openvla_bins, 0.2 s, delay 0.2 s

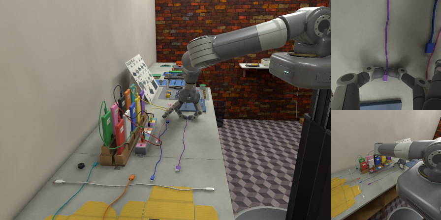R 121 48 1414, -5 93 35, -98 -11 17, 5, tips 0 -15 157, 30 125 157, 0 13 160, -30 122 159. Base. Camera 1338, -1 -94 -34

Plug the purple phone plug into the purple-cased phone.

128 128 128 128 128 128 0 128 129 128 128 128 128 128 126 128 128 128 128 128 128 128
